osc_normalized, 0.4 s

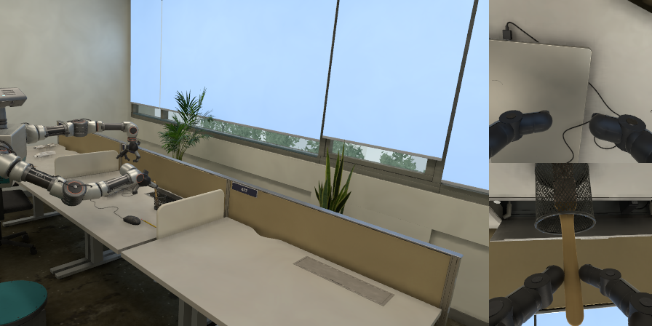R 818 -21 149, 66 49 -57, -60 80 0, 12, tips 0 -15 145, 23 102 129, 0 15 147, -23 102 129. L 722 468 184, -2 8 -100, 75 -66 -7, 28, tips 0 24 129, 23 -103 129, 0 -22 131, -23 -103 129. Base. Camera 532 -2196 861, 35 90 -24, 94 -35 7

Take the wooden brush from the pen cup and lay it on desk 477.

[0.000, 0.000, 0.003, 0.000, 0.000, 0.000, 1.00, 0.000, 0.074, -0.042, 0.000, -0.035, 0.030, 0.000, -0.126, -0.066, 0.000, -0.035, 0.030, 0.000, 0.000, 0.000, 0.000, 0.000, 0.000, 0.55, 0.000, 0.000, 0.000, 0.000, 0.000, 0.000, 0.000, 0.000, 0.000, 0.000, 0.000, 0.000, 0.000, 0.000, 0.000]
